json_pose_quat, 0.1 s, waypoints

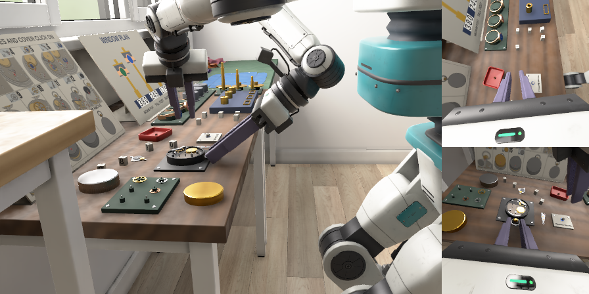R 433 61 19, 79 -5 -62, -7 -100 0, 24. L 520 -106 66, 5 -57 -82, -100 -7 -1, 22. Base. Camera 337 804 272, 11 -95 -31, -99 -9 -6
{"right": {"position": [0.433, 0.061, 0.019], "rotation": [0.015, 0.899, -0.031, 0.438], "gripper": 0.024}, "left": {"position": [0.520, -0.106, 0.066], "rotation": [0.202, 0.695, -0.653, 0.223], "gripper": 0.022}, "base": [0.000, 0.000, 0.000]}

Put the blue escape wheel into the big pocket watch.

{"right": {"position": [0.433, 0.060, 0.019], "rotation": [0.014, 0.898, -0.032, 0.438], "gripper": 0.014}, "left": {"position": [0.468, -0.097, 0.048], "rotation": [0.210, 0.686, -0.662, 0.215]}}
